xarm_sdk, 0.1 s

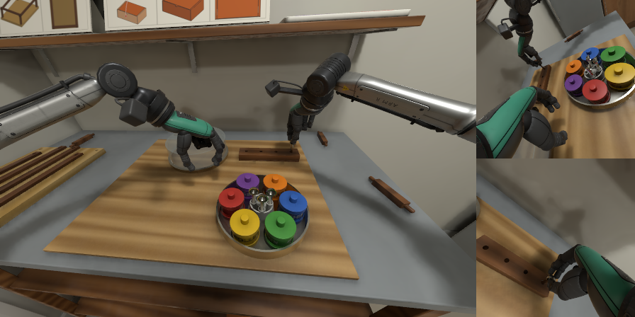R 713 -112 85, 1 0 -100, 100 -1 1, 7, tips 15 35 124, 23 57 126, 7 57 125, -10 40 66, -22 39 60. L 555 134 97, 1 -1 -100, -50 87 -1, 45, tips 14 -17 124, 23 -76 125, 6 -76 125, -10 -40 66, -21 -39 59. Base. Camera 249 10 329, 81 10 -58, 10 -99 -4
right.set_servo_cartesian([712.6, -112.1, 84.9, 179.2, 0.1, 89.6])
right.set_gripper_position(63)
right.move_thumb(14.9, 35.1, 124.3)
right.move_index(23.5, 57.3, 125.6)
right.move_middle(6.6, 57.1, 125.3)
right.move_ring(-10.0, 40.2, 66.2)
right.move_little(-21.6, 39.1, 59.6)
left.set_servo_cartesian([554.6, 134.0, 96.5, -179.4, 0.1, -149.9])
left.set_gripper_position(394)
left.move_thumb(14.4, -16.6, 124.4)
left.move_index(23.3, -76.2, 125.5)
left.move_middle(5.9, -76.1, 125.2)
left.move_ring(-10.0, -40.5, 65.8)
left.move_little(-21.3, -38.7, 59.2)
base.move(0.0, 0.0, 0.0)

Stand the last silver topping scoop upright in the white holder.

right.set_servo_cartesian([713.0, -112.2, 81.7, 179.5, 0.1, 89.9])
right.set_gripper_position(0)
right.move_thumb(14.9, 39.1, 124.3)
right.move_index(23.5, 51.3, 125.6)
right.move_middle(6.6, 52.1, 125.3)
right.move_ring(-10.1, 40.0, 65.5)
right.move_little(-21.0, 39.2, 59.0)
left.set_servo_cartesian([554.5, 134.1, 96.8, -179.4, 0.1, -149.9])
left.move_thumb(14.5, -16.7, 124.4)
left.move_middle(5.9, -76.1, 125.1)
left.move_ring(-10.0, -40.5, 65.4)
left.move_little(-21.1, -38.6, 59.2)
base.move(0.1, -0.1, 0.0)
